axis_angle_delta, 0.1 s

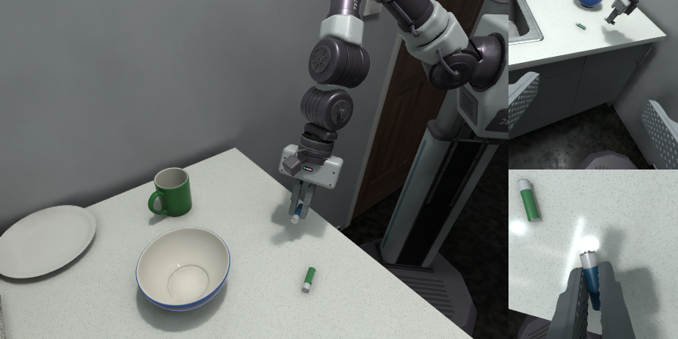R 392 -530 58, 32 -14 -94, -29 -96 4, 12. L 356 25 286, 13 -86 -49, -99 -16 1, 104. Camera 854 -561 536, -78 -10 -62, -13 99 1

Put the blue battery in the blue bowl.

right position: 3.1 -3.9 3.2; rotation: -0.02 -0.22 -0.98 6.7; gripper: 0.0
left position: 0.0 0.0 0.0
